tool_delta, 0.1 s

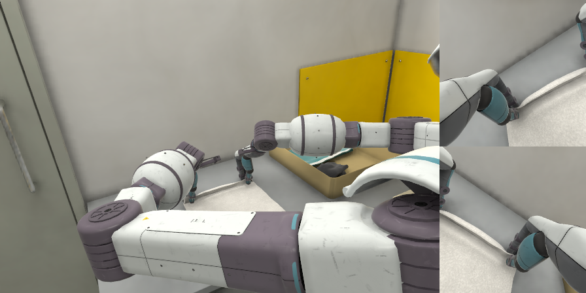R 47 682 1097, -1 100 -1, -44 0 90, 4, tips 22 42 154, 31 66 156, 5 66 156. L -170 682 999, 0 100 1, 44 0 -90, 1, tips 21 -42 154, 30 -63 155, 6 -63 155. Base. Camera 704, -4 44 90, 100 8 0

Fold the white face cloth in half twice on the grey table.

R499499502500500500496t502522493i498483493m501491495 L500501502500500500499t505460483i498524488m501513493 B500500500
